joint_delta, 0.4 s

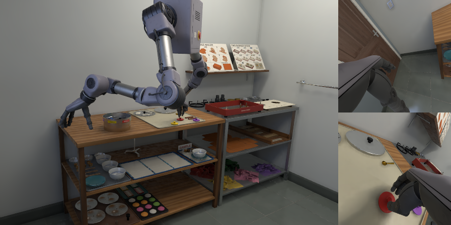R joints -23 38 58 -3 -45 113, 145 -708 46, 0 -4 -100, -15 -99 4, 26, tips 15 26 124, 22 67 125, 5 67 125, -11 40 66, -27 37 59. L joints -26 25 126 13 -62 16, 353 346 231, 0 0 -100, -100 0 0, 96, tips 15 12 123, 26 -105 124, 5 -106 125, -16 -106 122, -40 -102 103. Torso joints 695. Base. Camera -342 1361 593, 26 -93 -24, -96 -28 3

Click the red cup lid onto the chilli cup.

R507494488491506500496t500503500i500497500m500497500r500500500l500500500 L500501500500500501500 B500500500
